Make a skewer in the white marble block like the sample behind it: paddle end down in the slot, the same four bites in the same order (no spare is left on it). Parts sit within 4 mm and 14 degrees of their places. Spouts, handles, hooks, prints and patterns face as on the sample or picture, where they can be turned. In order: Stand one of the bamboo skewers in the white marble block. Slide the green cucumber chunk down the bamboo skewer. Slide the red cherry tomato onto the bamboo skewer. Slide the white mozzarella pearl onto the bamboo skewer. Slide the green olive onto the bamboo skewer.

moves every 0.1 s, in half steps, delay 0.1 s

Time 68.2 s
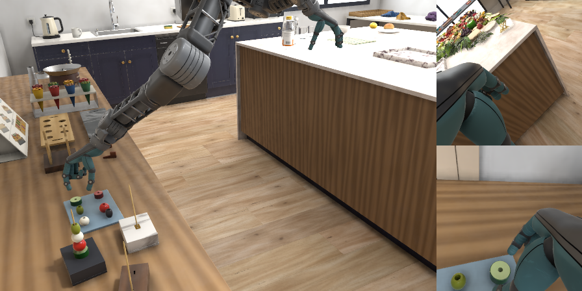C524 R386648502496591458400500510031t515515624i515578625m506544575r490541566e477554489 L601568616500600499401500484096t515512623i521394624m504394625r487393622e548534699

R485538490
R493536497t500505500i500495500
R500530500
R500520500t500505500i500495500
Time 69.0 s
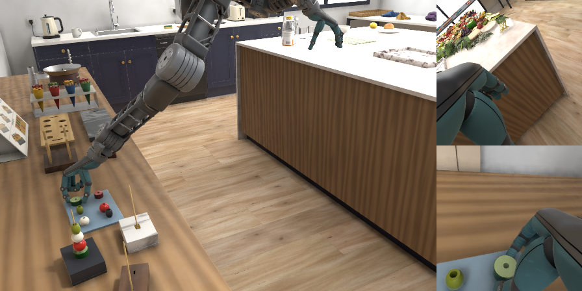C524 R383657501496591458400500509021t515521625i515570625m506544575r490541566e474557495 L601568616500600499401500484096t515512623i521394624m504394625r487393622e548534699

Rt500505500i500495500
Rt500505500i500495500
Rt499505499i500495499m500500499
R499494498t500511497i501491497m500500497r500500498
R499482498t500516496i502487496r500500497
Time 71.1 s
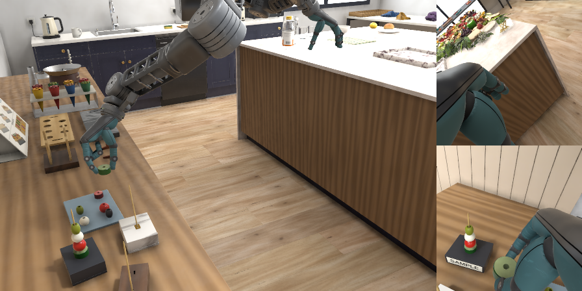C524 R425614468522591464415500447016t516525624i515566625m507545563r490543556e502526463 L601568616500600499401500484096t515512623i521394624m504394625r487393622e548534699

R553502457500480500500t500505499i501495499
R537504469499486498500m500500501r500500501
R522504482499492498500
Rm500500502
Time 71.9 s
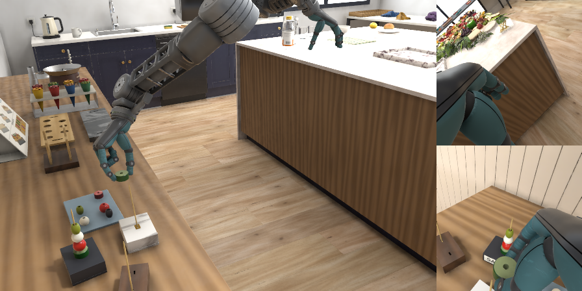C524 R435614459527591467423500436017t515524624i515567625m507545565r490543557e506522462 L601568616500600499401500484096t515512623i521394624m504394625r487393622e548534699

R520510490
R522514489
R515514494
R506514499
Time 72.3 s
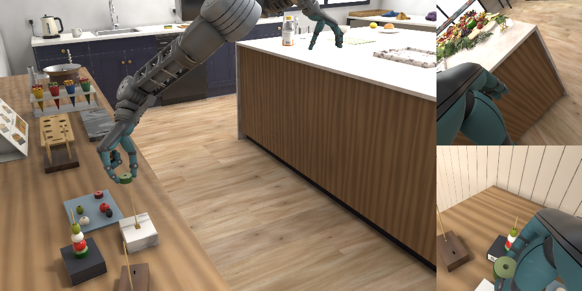C524 R438616457527591467423500436017t515524624i515567625m507545565r490543557e507521461 L601568616500600499401500484096t515512623i521394624m504394625r487393622e548534699

R503516501
R501518502
R501520502
R502534499r500499501
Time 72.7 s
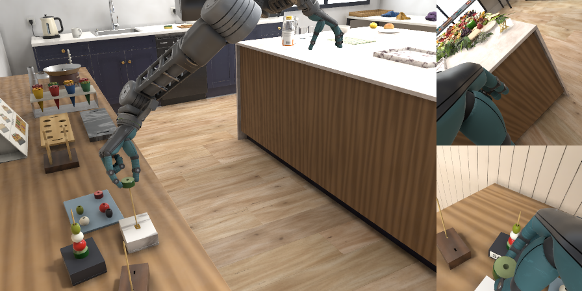C524 R439619457527591467423500436017t516524624i515566625m507545565r490543557e507523462 L601568616500600499401500484096t515512623i521394624m504394625r487393622e548534699

R503552501t500508498i501493498m500500499
R504572502t500510498i501492498r500500499
R501584502t500507499i501495499m500500498
R503590501t500505499i500495499
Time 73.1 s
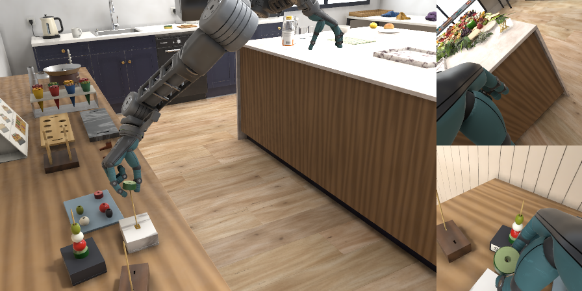C524 R439630457527591467423500436006t516531623i516560623m507545564r490542557e504531465 L601568616500600499401500484096t515512623i521394624m504394625r487393622e548534699

R504588502t500505499i500495499
R504576502t499499502i499502502m499499511r500498510
R503562501t499498502i499503502
R502536499t499499502i499502502r500498508
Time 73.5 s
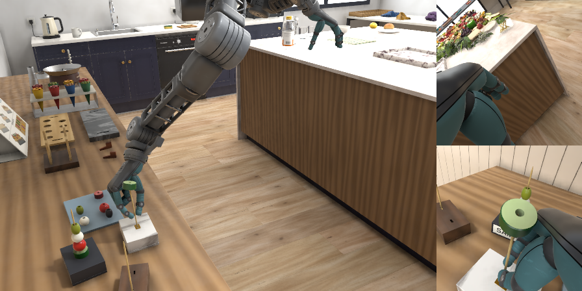C524 R440647458527590467423500437002t516534623i516558624m506543568r490541561e501541470 L601568616500600499401500484096t515512623i521394624m504394625r487393622e548534699

R500514500t500504501i500497501m500500503
Rt500505500
Rt500506500i501495500
R500500500t500506500i501494500
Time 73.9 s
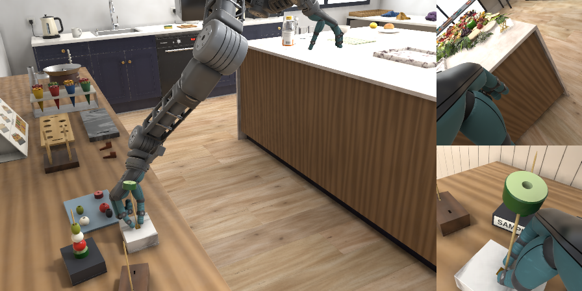C524 R440650458527591467423499437000t515536625i516557626m506543574r490540566e500542471 L601568616500600499401500484096t515512623i521394624m504394625r487393622e548534699

Rt500502499i501496499
Rt500499500i500500499
Rt500490500i499511501
Rt500482500i499520501
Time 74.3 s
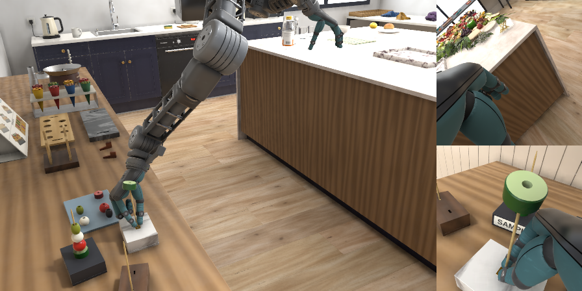C524 R440650458527591467423499437000t515536625i517554625m506543574r490540566e500542471 L601568616500600499401500484096t515512623i521394624m504394625r487393622e548534699

Rt500480499i499521500
Rt500486499i499515499
Ri499508499
hold
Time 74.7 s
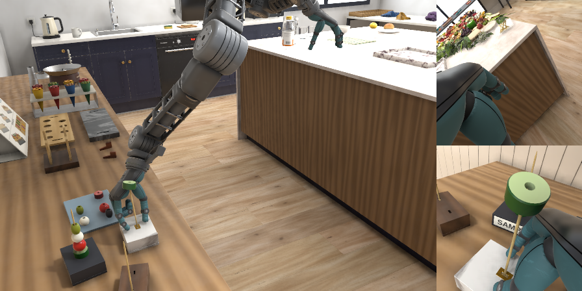C524 R440650458526591467423499437028t515517624i515576626m506543574r490540566e500542471 L601568616500600499401500484096t515512623i521394624m504394625r487393622e548534699

hold
hold
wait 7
R498494504
R492486510
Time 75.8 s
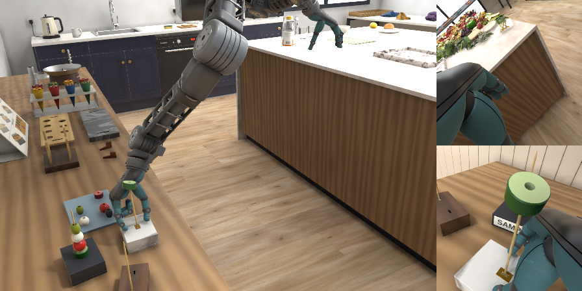C524 R440649458527591467423499437030t515515624i515578625m506543574r490540566e500542471 L601568616500600499401500484096t515512623i521394624m504394625r487393622e548534699

R486474515498500501500
R485462518495500503500
R489450516490500506500
R494442510483500507500
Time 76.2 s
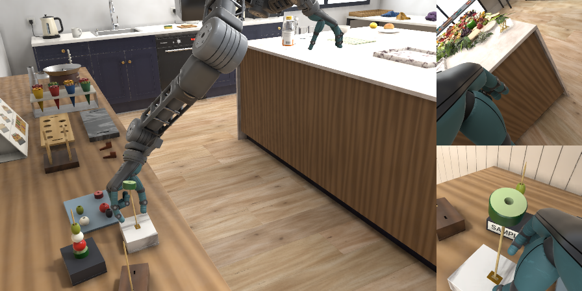C524 R437642461525590464423496437030t515515624i515578625m506543574r490540566e500540470 L601568616500600499401500484096t515512623i521394624m504394625r487393622e548534699

R500438504480500510500
R502438503478500511500
R501438502478500511500
R500438504478500511500
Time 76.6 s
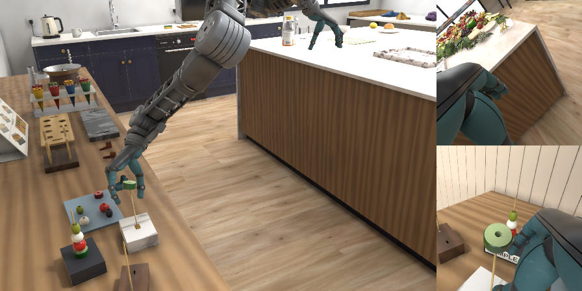C524 R437630462518586451423481439030t515515624i515578625m506543574r490540566e502536468 L601568616500600499401500484096t515512623i521394624m504394625r487393622e548534699

R503444501480498510500
R508456493483498507500
R511474487489500504500
R515488482
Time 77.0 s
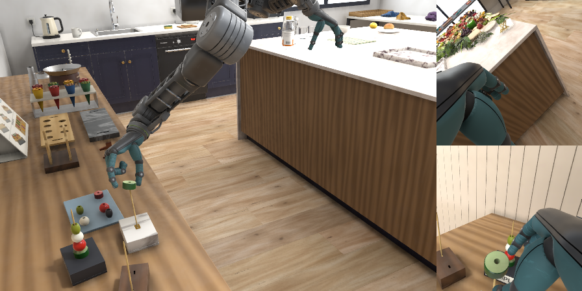C524 R438620460514580442425470441030t515515624i515578625m506543574r490540566e504534466 L601568616500600499401500484096t515512623i521394624m504394625r487393622e548534699

R514498485
R508500490
hold
R500500500
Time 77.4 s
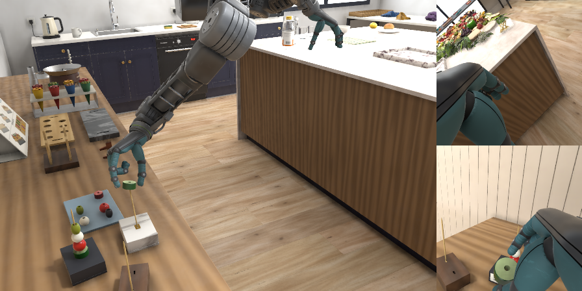C524 R440620458513580442425470441030t515515624i515578625m506543574r490540566e505532466 L601568616500600499401500484096t515512623i521394624m504394625r487393622e548534699

Rt500506500i500495500
hold
Ri500495500
Rt500504500i500495500
Rt500503500i500495500
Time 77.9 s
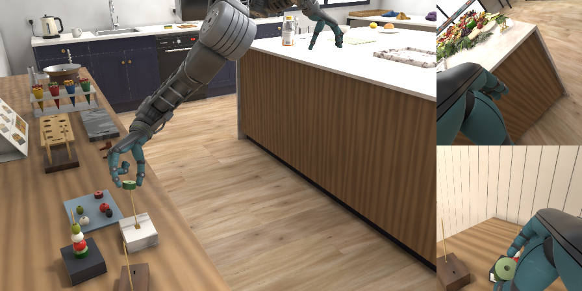C524 R440620458513580442425470441022t515521624i515573625m506543574r490540566e505532466 L601568616500600499401500484096t515512623i521394624m504394625r487393622e548534699

Rt500503500i500495500
Rt500504500i500495500
Rt500499500i500495500
Ri500494500
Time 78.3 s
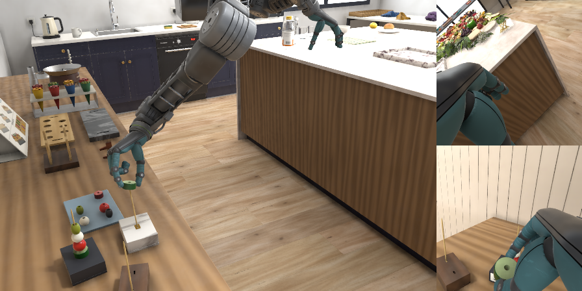C524 R440620458514580442425470441018t515523624i515568626m506543574r490540566e505532466 L601568616500600499401500484096t515512623i521394624m504394625r487393622e548534699

Rt500505499i500495499
Rt500513497i501492497m500500497r500500498
Rt501518496i502488496r500500497
Rm500500497
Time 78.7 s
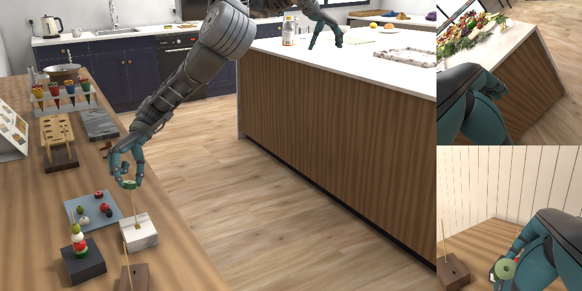C524 R440620458513580442425470441016t515524624i515566625m506543573r490540565e505532466 L601568616500600499401500484096t515512623i521394624m504394625r487393622e548534699

Rt501514497i502486496m500500497r500500497
Rm500500497r500500497
Rm500500497
Rm500500497r500501497
hold
Rm500500497r500501497
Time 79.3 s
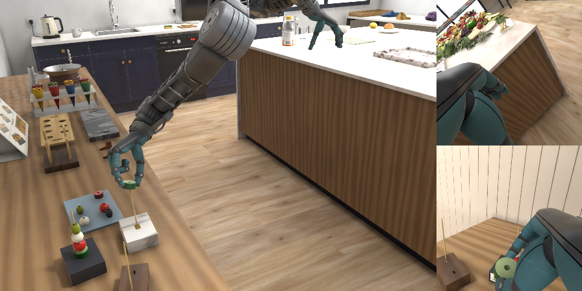C524 R440620458513580442425470441015t515525624i515566625m506543566r490541558e505532466 L601568616500600499401500484096t515512623i521394624m504394625r487393622e548534699

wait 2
R500500500502500499500m500501498r500501499
R499500498
R499500498503500498500
Rt502514497m500501499r500501499
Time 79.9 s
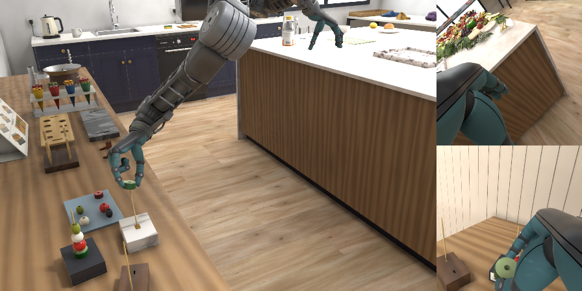C524 R440620458514580442425471441015t515525624i515566625m506544563r490542557e505532465 L601568616500600499401500484096t515512623i521394624m504394625r487393622e548534699

R500498500504500500500
hold
R499500498503500498500
R500500500503500498500
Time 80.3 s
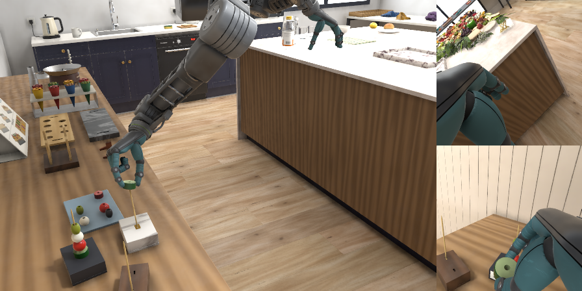C524 R440620458514582444425472440016t516525624i515566625m506545562r490543556e505531465 L601568616500600499401500484096t515512623i521394624m504394625r487393622e548534699

R500500500503500498500
R500500500503500498500
R497500499503500498500
R497498499503500498500
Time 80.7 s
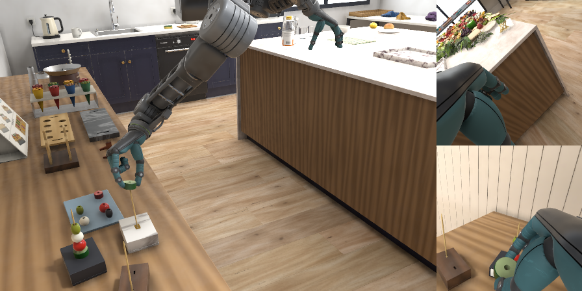C524 R440620458516583446424475440016t516525624i515566625m506545562r490543556e505530465 L601568616500600499401500484096t515512623i521394624m504394625r487393622e548534699

R499498498503500498500
R499498498504500500500
R499500498504500500500
R499500498503500498500
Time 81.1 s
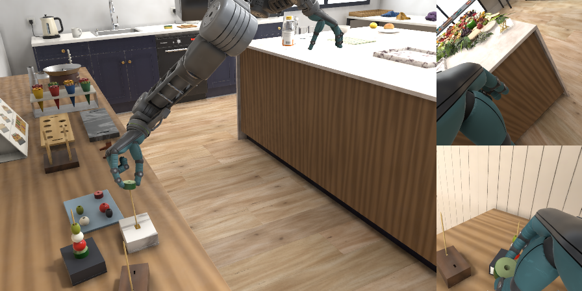C524 R440620458517584449424478439016t516525624i515566625m506545562r490543556e505529464 L601568616500600499401500484096t515512623i521394624m504394625r487393622e548534699

R500500500503500498500
R500500500503500498500
R500500500503500498500
R499498498503500498500
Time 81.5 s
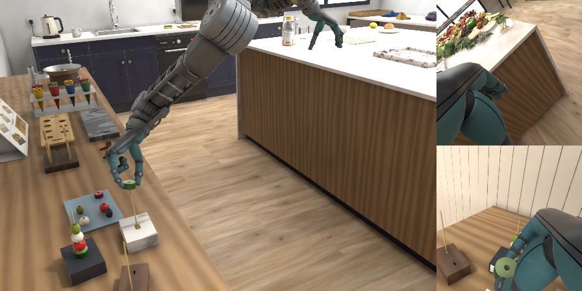C524 R440620458518585450424480438016t516525624i515566625m506545562r490543556e505528464 L601568616500600499401500484096t515512623i521394624m504394625r487393622e548534699

R500498500503500498500
R499500498503500498500
R500500500503500498500
R500500500503500498500t500514497
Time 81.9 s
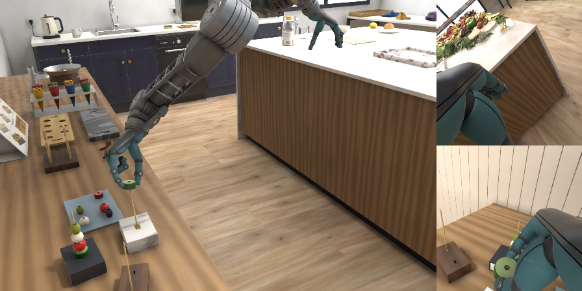C524 R440620458519586452424483438016t516525624i515566625m506545562r490543556e506527463 L601568616500600499401500484096t515512623i521394624m504394625r487393622e548534699

R500500500503500498500
R499500498504500500500
R499500498504500500500
R500500500503500498500
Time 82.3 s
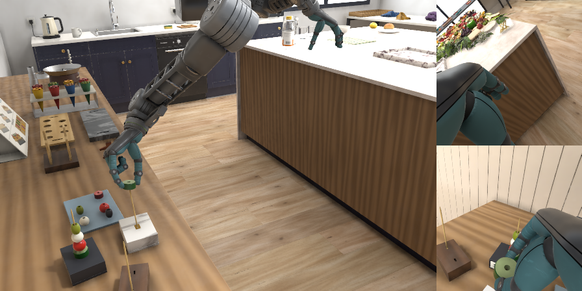C524 R440620458520587455423485437016t515525624i515566625m506545562r490543556e506526463 L601568616500600499401500484096t515512623i521394624m504394625r487393622e548534699

R500500500503500498500
R500500500503500498500
R499500498503500498500
R499500498503500498500
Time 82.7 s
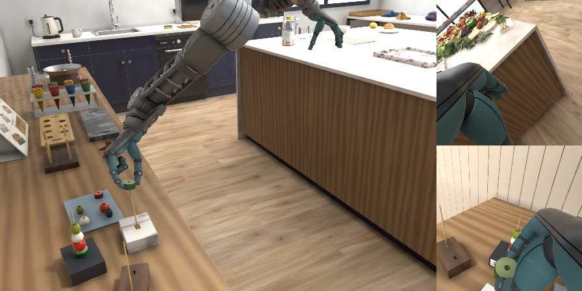C524 R440620458521588457423487437016t515525624i515566625m506545562r490543556e506526463 L601568616500600499401500484096t515512623i521394624m504394625r487393622e548534699

R499500498503500498500
hold
R498500501503500498500
R500500500504500500500
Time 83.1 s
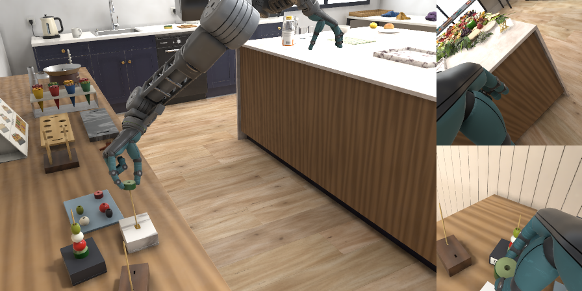C524 R440620458522588458423490437016t515525624i515566625m506545562r490543556e506525463 L601568616500600499401500484096t515512623i521394624m504394625r487393622e548534699

R500498500504500500500
R499498498503500498500
R499500498503500498500
R499500498503500498500
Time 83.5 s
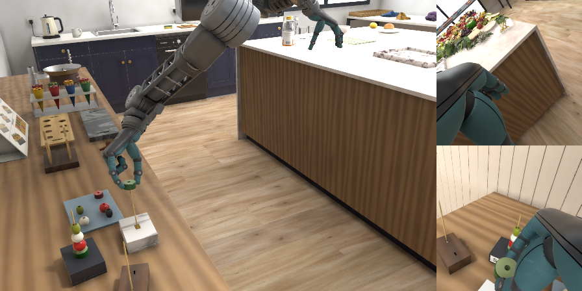C524 R440620458523589461423492437016t515525624i515566625m506545562r490543556e506524462 L601568616500600499401500484096t515512623i521394624m504394625r487393622e548534699

R500500500503500498500
R498500501503500498500
R500502500
R499502498502500499500
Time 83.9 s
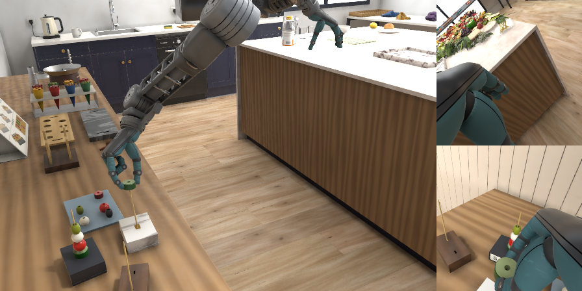C524 R439620458524590463423495436016t515525624i515566625m506545562r490543556e506524462 L601568616500600499401500484096t515512623i521394624m504394625r487393622e548534699

R500506500502500499500
R500508500
R500512500
R501512502
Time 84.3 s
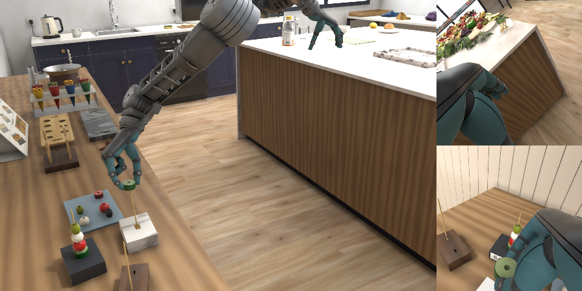C524 R439620457525590464423495436016t516525624i515565625m506545562r490543556e506524462 L601568616500600499401500484096t515512623i521394624m504394625r487393622e548534699

R501510502
hold
hold
hold
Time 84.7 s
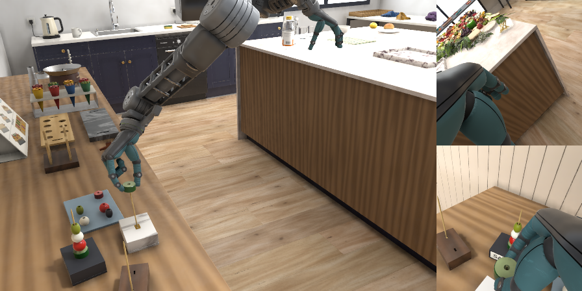C524 R439622457525590464423496436016t516525624i515565625m506545562r490543556e506524462 L601568616500600499401500484096t515512623i521394624m504394625r487393622e548534699

R500510500
R500516500
R501524502
R501530502i502488497
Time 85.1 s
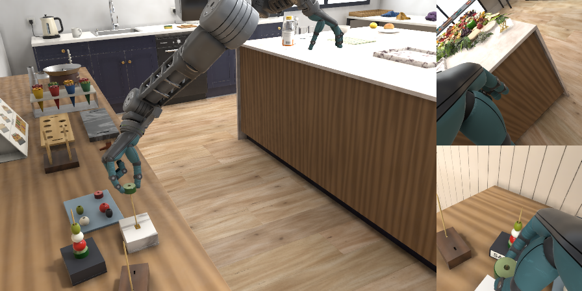C524 R439624457525590464423495436016t516525624i515565625m506545562r490543556e505526463 L601568616500600499401500484096t515512623i521394624m504394625r487393622e548534699

R503542501
R503556501
R504564502
R504566502
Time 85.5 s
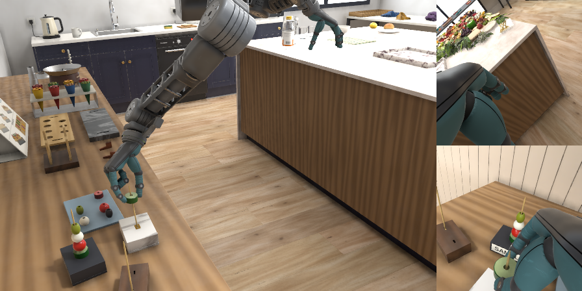C524 R440633457525590464423496436016t516525624i516565625m506545562r490543556e504531465 L601568616500600499401500484096t515512623i521394624m504394625r487393622e548534699

R504566502
R505566501
R505564501
R505558501
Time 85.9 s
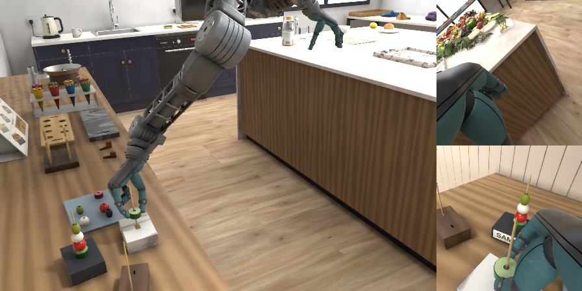C524 R440644457525590463423495437016t516525624i516565625m506545562r490543556e501539469 L601568616500600499401500484096t515512623i521394624m504394625r487393622e548534699

R503546501502500499500
R503534501
hold
R503510501
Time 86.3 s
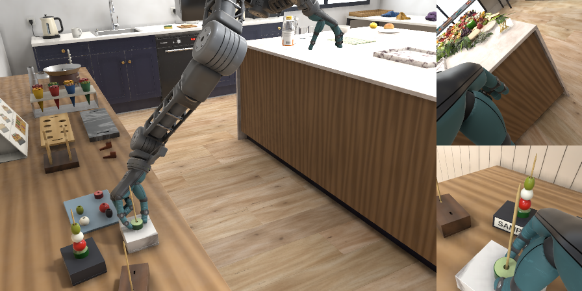C524 R440650458525590464423496437016t517525624i516566625m506545562r490543556e500542472 L601568616500600499401500484096t515512623i521394624m504394625r487393622e548534699

hold
hold
Rt499507499i500494499
R503506501t499500500i500499500
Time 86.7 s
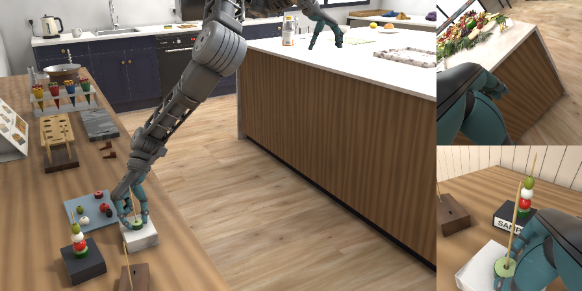C524 R440650458525590464423496437016t517525624i516566625m506545562r490543556e500542472 L601568616500600499401500484096t515512623i521394624m504394625r487393622e548534699

Rt500498500i500502500
Rt500495500i501504500
Rt499489500i500511500m500499503r500499502
Rt498487500i500512500m500499506r500498506
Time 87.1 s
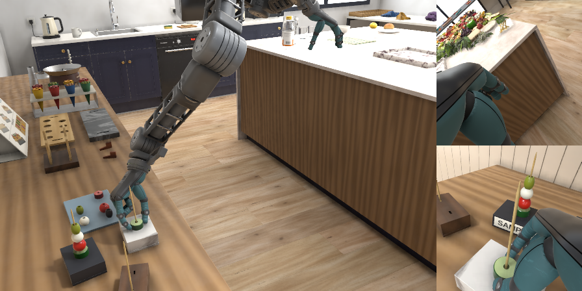C524 R440650458525590464423496437021t518522624i516571625m506545563r490543556e500543472 L601568616500600499401500484096t515512623i521394624m504394625r487393622e548534699

Rt497487500i499508500r500497507
Rt496488500m500500506r500498506
Rt496490500m500500506r500500505
Rt496491500r500500503
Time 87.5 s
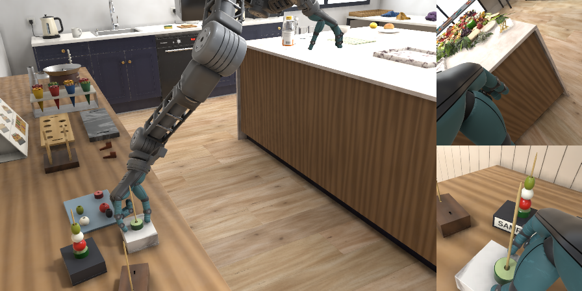C524 R440650457525590464423496437032t517514624i515579625m506544571r490540564e500542472 L601568616500600499401500484096t515512623i521394624m504394625r487393622e548534699

Rt496492500m500500503
Rt495493500
R505504504
hold
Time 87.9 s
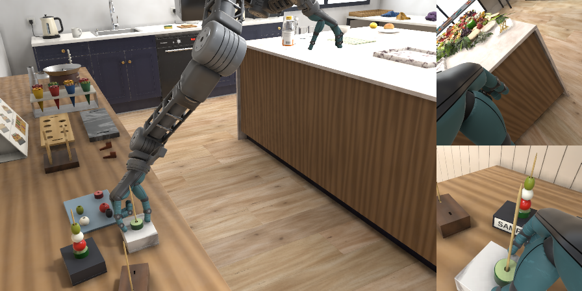C524 R440650457525590464423496437034t516513624i515579625m506544574r490540566e500542472 L601568616500600499401500484096t515512623i521394624m504394625r487393622e548534699

R501502509
R492500518
R476494535t499502501i500498500
R460486550500502500500t501510500i501493499m500500499r500500499
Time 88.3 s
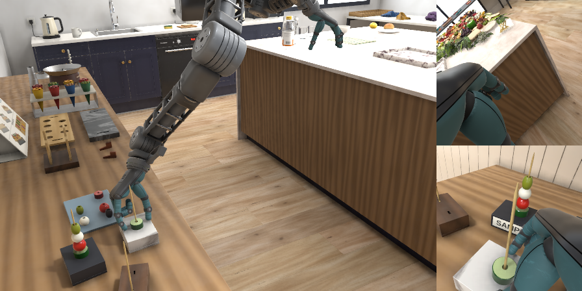C524 R438650460525590464423496437038t513508624i515579625m506544574r490540566e499543472 L601568616500600499401500484096t515512623i521394624m504394625r487393622e548534699

R444478563500508500500t502516499i501489499m500500497r500500497
R437474574502516499500t502514498i501489498
R431474583502520499500t501500500i500502500m500500502r500500501
R427476585503522498500i499507501m500500502r500500503
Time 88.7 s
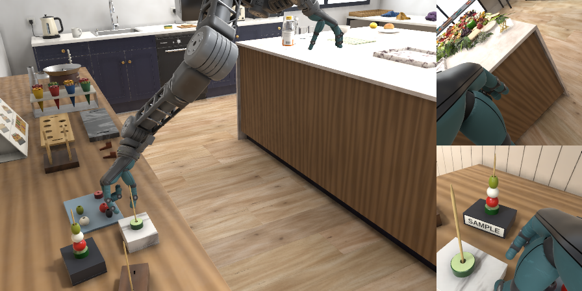C524 R426645474522590463417497444018t515523623i516568624m506544572r490540563e493546476 L601568616500600499401500484096t515512623i521394624m504394625r487393622e548534699

R430486581503520498500m500500502
R437500574503520498500m500500501
R451512559502516499500
R466516541502512499500
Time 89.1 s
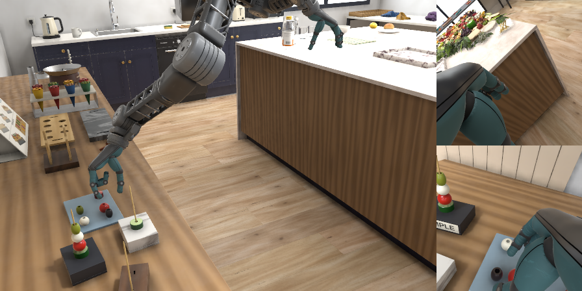C524 R413644489519590462411500455027t515518624i515576625m506544574r490540566e486551481 L601568617500600499401500484096t515512623i521394624m504394625r487393622e548534699

R483512522
R493506509500504500500
hold
hold
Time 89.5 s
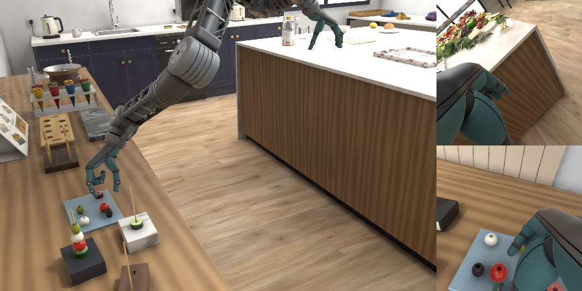C524 R411645492518591461409500459027t515517624i515576625m506544574r490540566e484552483 L601568616500600499401500484096t515512623i521394624m504394625r487393622e548534699

R501500497
hold
hold
R497506495
R496516489
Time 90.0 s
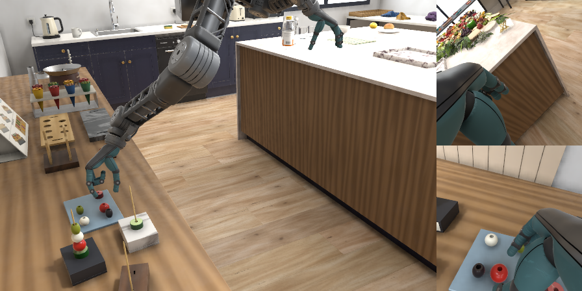C524 R411646492518591461409500458027t515517624i515576625m506544574r490540566e484552483 L601568616500600499401500484096t515512623i521394624m504394625r487393622e548534699

R492526482
R490534480
R492536486
R497536495t500506500i500495500
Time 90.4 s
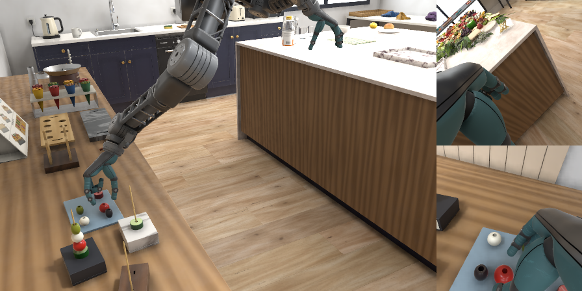C524 R409652488518590461409500458027t515517624i515576625m506544574r490540566e482554486 L601568616500600499401500484096t515512623i521394624m504394625r487393622e548534699

R500528500
R501520502i500495500
R500510500t500504500i500495500
Rt500503500i500495500
